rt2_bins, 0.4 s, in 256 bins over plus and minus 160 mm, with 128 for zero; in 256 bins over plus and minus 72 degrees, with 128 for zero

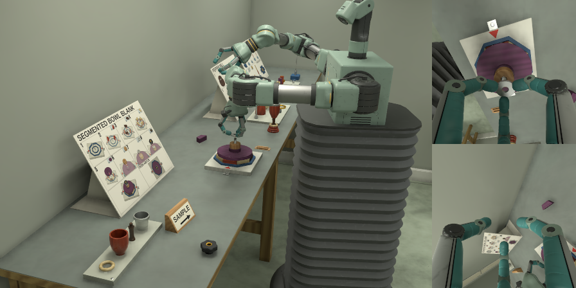R 524 -349 340, 81 11 -57, -57 40 -72, 52, tips 0 -34 146, 29 17 146, -30 17 146. L 446 -93 121, -1 0 -100, 100 0 -1, 27, tips 0 24 132, 17 -9 132, -18 -10 133. Base. Camera 426 1655 778, 5 -93 -37, -100 -6 1

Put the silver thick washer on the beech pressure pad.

0 128 128 128 128 128 128 161 128 128 128 128 128 128 128 128 128 128 128 122 128 128 128 234 128 128 128 128 128 128 128 128 128 128 128 128
